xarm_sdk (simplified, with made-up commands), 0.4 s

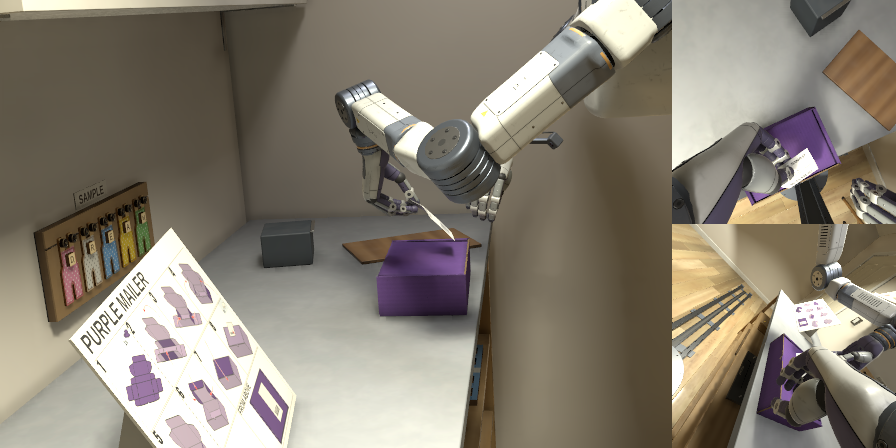R 306 -162 921, 22 20 -96, 13 96 23, 18, tips 15 30 125, 21 63 125, 4 63 125, -12 64 121, -27 66 109. L 449 -42 977, -73 -30 -62, -64 -2 77, 0, tips 15 -41 124, 21 -53 125, 5 -50 125, -12 -47 122, -27 -49 109. Base. Camera 248 1558 1335, 21 -95 -23, -98 -19 -8
right.set_servo_cartesian([306.3, -162.2, 920.6, 166.5, 10.7, 169.9])
right.set_gripper_position(157)
right.move_thumb(14.9, 30.5, 124.5)
right.move_index(21.0, 63.1, 125.0)
right.move_middle(3.8, 63.2, 125.0)
right.move_ring(-12.2, 63.6, 121.4)
right.move_little(-27.4, 65.8, 109.1)
left.set_servo_cartesian([448.6, -42.0, 976.8, 128.9, -10.2, -75.7])
left.set_gripper_position(0)
left.move_thumb(15.1, -41.1, 123.9)
left.move_index(20.6, -52.7, 125.1)
left.move_middle(4.6, -50.5, 125.5)
left.move_ring(-12.3, -46.9, 121.6)
left.move_little(-27.1, -48.5, 109.5)
base.move(0.0, 0.0, 0.0)

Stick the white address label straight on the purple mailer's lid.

right.set_servo_cartesian([359.2, -156.3, 923.0, 177.8, 2.9, 178.1])
right.move_thumb(15.0, 30.6, 124.5)
right.move_index(21.0, 63.1, 124.9)
right.move_middle(3.8, 62.4, 125.0)
right.move_little(-27.5, 65.6, 109.1)
left.set_servo_cartesian([448.8, -42.1, 976.5, 128.9, -10.2, -75.6])
left.move_thumb(15.3, -53.1, 119.7)
left.move_index(20.1, -45.2, 122.2)
left.move_middle(4.1, -45.5, 123.0)
left.move_little(-27.2, -48.5, 109.5)
